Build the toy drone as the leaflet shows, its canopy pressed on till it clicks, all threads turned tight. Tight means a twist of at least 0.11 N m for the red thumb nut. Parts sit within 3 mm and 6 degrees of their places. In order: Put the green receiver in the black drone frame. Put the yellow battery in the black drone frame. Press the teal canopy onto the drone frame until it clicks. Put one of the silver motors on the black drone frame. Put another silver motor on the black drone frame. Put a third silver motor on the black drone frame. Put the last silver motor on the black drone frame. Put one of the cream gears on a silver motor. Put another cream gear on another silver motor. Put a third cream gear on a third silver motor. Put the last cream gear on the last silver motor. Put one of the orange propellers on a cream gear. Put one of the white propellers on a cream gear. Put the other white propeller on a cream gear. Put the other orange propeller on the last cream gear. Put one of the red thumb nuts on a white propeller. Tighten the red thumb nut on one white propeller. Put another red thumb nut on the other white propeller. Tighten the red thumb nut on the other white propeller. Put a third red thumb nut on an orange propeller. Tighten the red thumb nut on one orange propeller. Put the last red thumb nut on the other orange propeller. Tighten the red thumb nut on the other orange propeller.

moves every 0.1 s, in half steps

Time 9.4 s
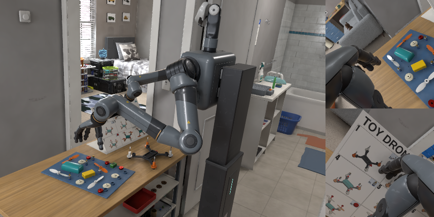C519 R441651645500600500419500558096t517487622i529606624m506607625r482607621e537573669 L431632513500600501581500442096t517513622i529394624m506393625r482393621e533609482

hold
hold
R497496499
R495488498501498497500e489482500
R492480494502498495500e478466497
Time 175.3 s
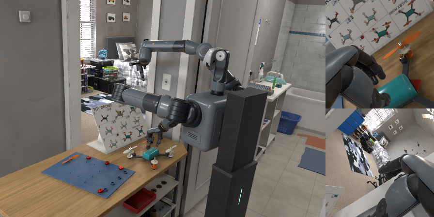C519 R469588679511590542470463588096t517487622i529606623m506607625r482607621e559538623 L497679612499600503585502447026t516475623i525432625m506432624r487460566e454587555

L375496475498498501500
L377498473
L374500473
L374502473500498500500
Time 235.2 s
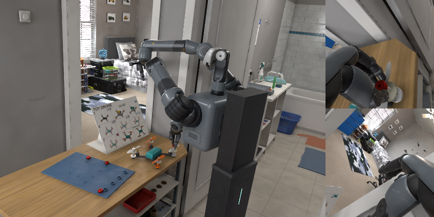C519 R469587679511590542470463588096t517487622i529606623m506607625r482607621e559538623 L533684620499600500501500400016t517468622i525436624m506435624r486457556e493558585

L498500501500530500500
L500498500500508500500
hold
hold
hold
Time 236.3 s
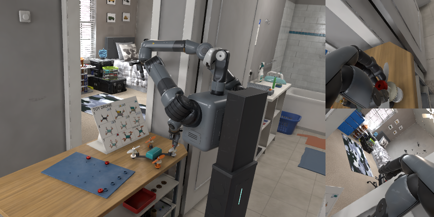C519 R469587679511590542470463588096t517487622i529606623m506607625r482607621e559538623 L532684621500600499493499400016t517468622i525436624m506435624r486457556e492557584

L502498499502492499500t500501500i500501500m500501500
L500498500500480500500i500499500m500499500
L501498502500468500500t500501500i500498500m500498500
L501498502502456499500t500501500i500498500m500498500
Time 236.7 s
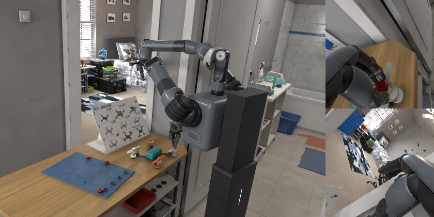C519 R469587679511590542470463588096t517487622i529606623m506607625r482607621e559538623 L532684621500600500508500400020t517471623i525435624m506434624r486457556e492558585

L501500502502444499500t500502500i500497500m500497500e516520518
L501500502501420497500t500506500i500496500m500496500r500501504
L501500502501398497500t501507500i500496500r500501505
L500502500501388497500t500505500r500501505e524552530
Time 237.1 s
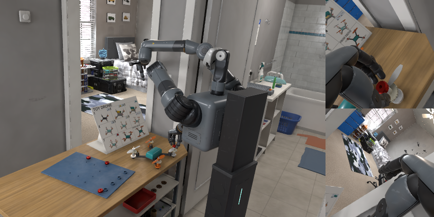C519 R469587679511590542470463588096t517487622i529606623m506607625r482607621e559538623 L532683621500600500562500422029t517476623i526431624m506430624r487458559e495565590

L500502500501386497500t500502501i500498501r500501506
L500500500501386497500r500501505
L499500498501386497500m500499500r500501504
L499502498501388497500
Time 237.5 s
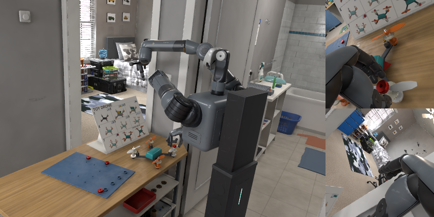C519 R469587679511590542470463588096t517487622i529606623m506607625r482607621e559538623 L532683621501600501600500498033t517479624i526429625m506429624r487460565e498578595

L497502499501388497500r500500501
L497502499501388497500r500500501
L497502499501388497500
L496500498501388497500
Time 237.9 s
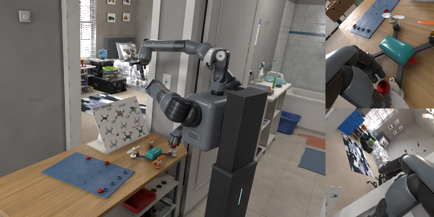C519 R469587679511590542470463588096t517487622i529606623m506607625r482607621e559538623 L532683621500600500566500575033t517478624i526429625m506428624r487460567e494590594

L496500498502388499500
L496502498503386498500
L496502498502386496500
L496502498502388496500e431516454
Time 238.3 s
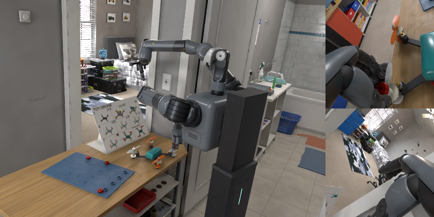C519 R469587679511590542470463588096t517487622i529606623m506607625r482607621e559538623 L532683621500600500485500599033t517478624i526429625m506428624r487460567e482598588

L499500498503388498500
L501500497503388498500
L501500497505388497500
L499500498505386497500
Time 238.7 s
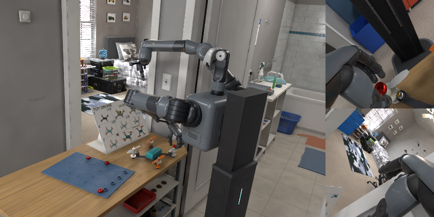C519 R469587679511590542470463588096t517487622i529606623m506607625r482607621e559538623 L532683620499600500415499553033t517478624i526429625m506428624r487460567e467599575

L499500498504390495500
L501498497504412495500
L502498499503438498500
L503498501502466499500
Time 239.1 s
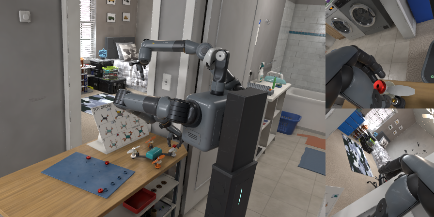C519 R469587679511590542470463588096t517487622i529606623m506607625r482607621e559538623 L532683620500600499401500488033t517478624i526429625m506428624r487460567e458596562

L502500499502490499500
hold
hold
hold
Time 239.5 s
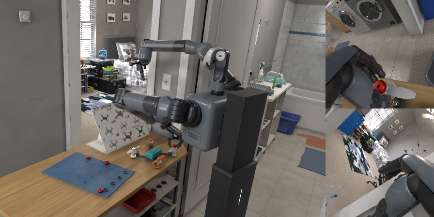C519 R469587679511590542470463588096t517487622i529606623m506607625r482607621e559538623 L532683620500600500401500483033t517478624i526429625m506428624r487460567e457596561

hold
hold
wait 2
L504500502t500494500i499507500m500504501
L506500506
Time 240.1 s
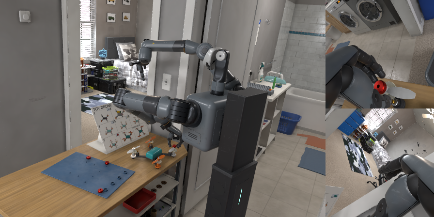C519 R469587679511590542470463588096t517487622i529606623m506607625r482607621e559538623 L532683620500600500401500484031t517477624i526430625m506429624r487460567e457596561

L506500506501502502500t500494499i499507499m500505500
Lt500495500m500506500
L500500500500502500500t500496499i500503499m500503499
Lt501484496i499508498m500507497r500500498
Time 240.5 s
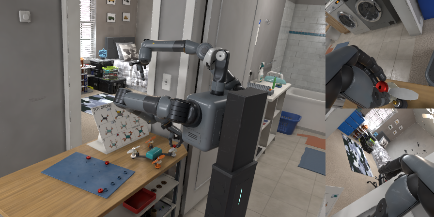C519 R469587679511590542470463588096t517487622i529606623m506607625r482607621e559538623 L533683621500600500401500485020t517473624i525436624m506435625r487460567e458596562

L500500500500502500500t503472489i499514495m500511494r500500497
L500500500500506500500t503471489i499515495m500512495
L503498501500524500500t503474490i499515495r500500497
L503500501498546501500t503476492i499514496m500511496r500500497
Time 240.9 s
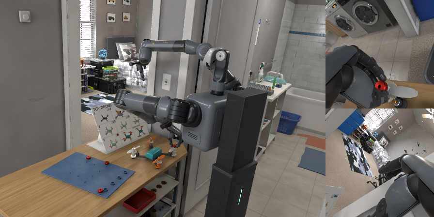C519 R469587679511590542470463588096t517487622i529606623m506607625r482607621e559538623 L533683621500600500400500493016t517470623i525438624m506436624r487460564e458597563

L501500502497574502500t502479492i499513496m500509496r500500497
L501500502498598504500t502482494i499510497m500507497r500500497
L501500502499606503500t502486495i499508497m500505498r500500497
L501500502498608504500t501488497i499507498m500503499
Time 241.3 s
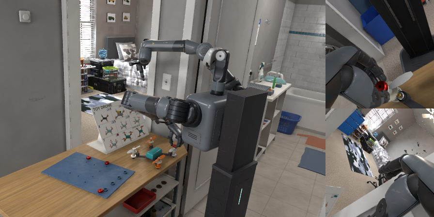C519 R469587679511590542470463588096t517487622i529606623m506607625r482607621e559538623 L532683621500600500412500548016t517470623i525438625m506437624r487460560e467601575

L503500501498608504500t501489497i499506498r500499498
L503500501498608504500t501488497i499507498
L504500502498608504500t501487497r500499499
L504500502498608504500t500486496i499508498m500504499r500499499
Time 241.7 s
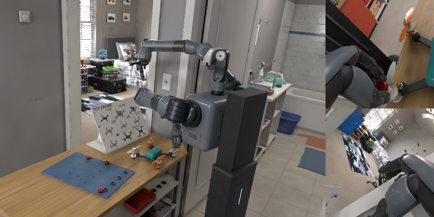C519 R469587679511590542470463588096t517487622i529606623m506607625r482607621e559538623 L532683622501600500485500599017t517471623i525438625m506437624r487459558e483599588

L504500502499610503500t500486496r500499499
L504500502499610503500r500499499
L503500501500608504500t500488496e546454521
L503500501500608504500
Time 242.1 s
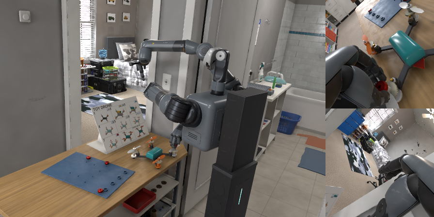C519 R469587679511590542470463588096t517487622i529606623m506607625r482607621e559538623 L533684622501600500562499578017t517470623i525437625m506436624r486457557e494591594

L504500502498608504500t500489497
L504500502498608504500
L503498501499610503500t501488497
L503498501501610502500
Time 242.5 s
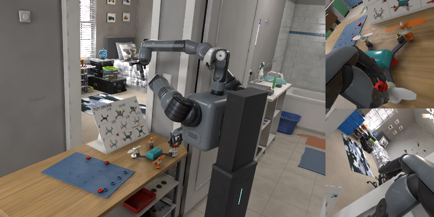C519 R469587679511590542470463588096t517487622i529606623m506607625r482607621e559538623 L533684622500600499600500507017t516470623i525438625m506436624r486457557e498580595

L503500501499608503500
L503500501499608503500
L502498499499606503500
L500500500499606503500
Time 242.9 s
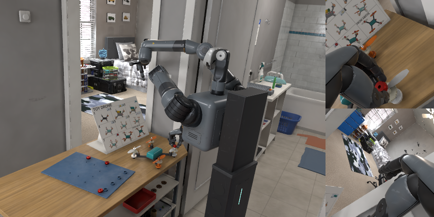C519 R469587679511590542470463588096t517487622i529606623m506607625r482607621e559538623 L533684622500600500573500431017t516471623i525438625m506436624r486457557e497568592

L500500500499606503500t502489497
L499498498499602503500
L499500498498584501500
L497500499498560501500
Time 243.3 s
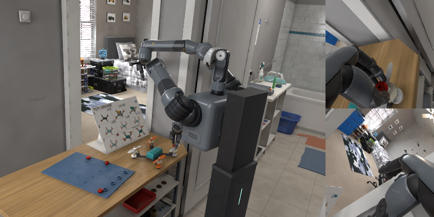C519 R469587679511590542470463588096t517487622i529606623m506607625r482607621e559538623 L534684621500600500506500400017t517471623i525438625m506436624r486457556e493559586

L497500499500530500500t500490498i499507498m500503499
L500500500500508500500
L500500500m500502499
Lt499491498
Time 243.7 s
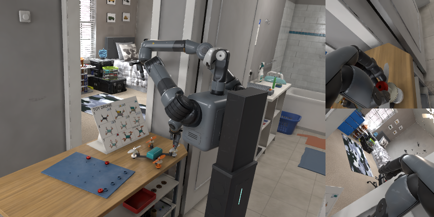C519 R469587679511590542470463588096t517487622i529606623m506607625r482607621e559538623 L533684621500600500492500400017t518471624i525438625m506436624r486457556e492558585

Lt499492498i500506498m500502499
Lt499493498
L498500501m500501499
hold
Lt499491498i500507498m500502500
Lt499488497i499508497m500504499
Lt499487497i499509497
hold
L498500501t499489497
Lt499490497i499508498m500503499
Lt500495499i500504499m500502500
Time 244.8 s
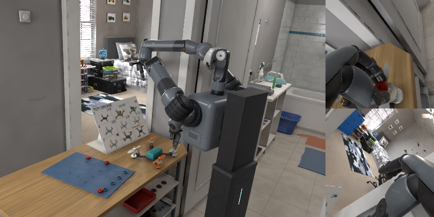C519 R469587679511590542470463588096t517487622i529606623m506607625r482607621e559538623 L533684621500600500493500400017t517471623i525438625m506436624r486457556e492558585

L498500501500496500500t500499500i500500499m500501500
L498500501500486500500t500501500i500499500m500499500
L500502500502474499500t500501500i500498500m500498500
L501502502502466499500t500502500i500498500m500497500
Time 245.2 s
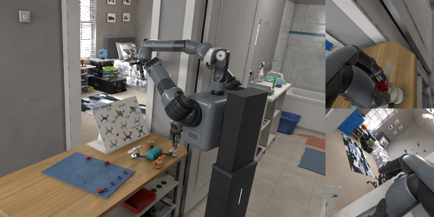C519 R469587679511590542470463588096t517487622i529606623m506607625r482607621e559538623 L533684622500600500507500400021t517473624i525436625m506435625r486457556e492559585

L501502502500464500500t500502500i500497500m500497500
L501500502500456500500t500506500i501493500m500495500r500501504e516514514
L503500501501440497500t500506500r500502506
L503500501501438497500t500503500m500497500r500502507
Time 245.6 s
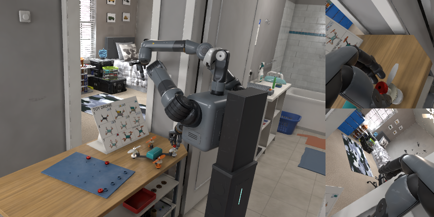C519 R469587679511590542470463588096t517487622i529606623m506607625r482607621e559538623 L533684622501600500545500411032t517479624i526429625m506430625r487459561e495563588

L502502499500450500500r500501505
L500502500500468500500m500499500r500500504
hold
Lr500500502
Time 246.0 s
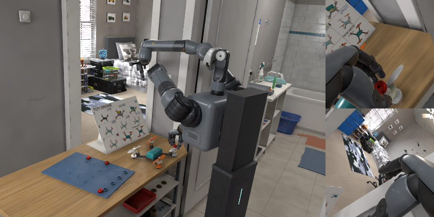C519 R469587679511590542470463588096t517487622i529606623m506607625r482607621e559538623 L533685622500600500562500421033t517478624i526429625m506429625r487460566e496567591

hold
hold
L499496498t500493500i499506500m500506500
L497496499t500488500i499511500m500512500
L497496499500502500500t500494499i500503500m500503499
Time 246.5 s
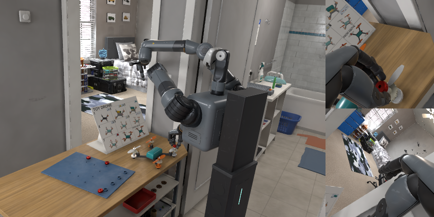C519 R469587679511590542470463588096t517487622i529606623m506607625r482607621e559538623 L533684622500600500561500421020t517472624i525436625m506436625r487460567e496566590

Lt501480494i499509497m500509496r500500498
Lt503466485i499515494m500515492r500500497
L500500500500502500500t505460480i498521492m500520491
L500500500i498521492r500500497
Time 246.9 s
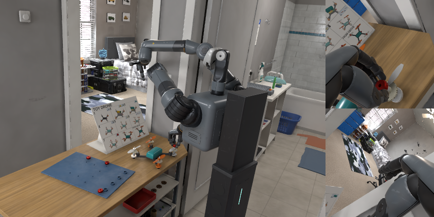C519 R469587679511590542470463588096t517487622i529606623m506607625r482607621e559538623 L533684622500600500560500420015t517468623i525436624m506436624r487460564e495566590

L500500500500502500500i498522492r500500497
L500498500500508500500
L499498498500518500500r500500497
L499498498501526502500t505464482i498520492m500518491
